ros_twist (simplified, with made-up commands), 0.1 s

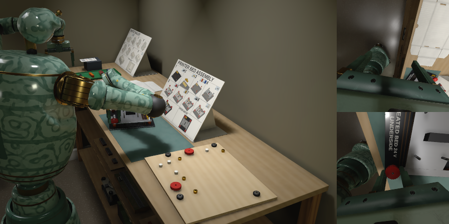R 404 -112 43, 0 0 -100, 86 -51 0, 36. L 463 286 239, 0 0 -100, 78 -62 0, 110. Base. Camera -658 -1074 720, 78 48 -41, 53 -85 1

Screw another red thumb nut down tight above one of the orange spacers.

right_twist: {linear: {x: 0.000, y: 0.000, z: 0.000}, angular: {x: 0.00, y: 0.00, z: 0.00}}
right_gripper: {position: 0.026}
left_twist: {linear: {x: 0.000, y: 0.000, z: 0.000}, angular: {x: 0.00, y: 0.00, z: 0.00}}
left_gripper: {position: 0.110}
cmd_vel: {linear: {x: 0.000, y: 0.000}, angular: {z: 0.00}}
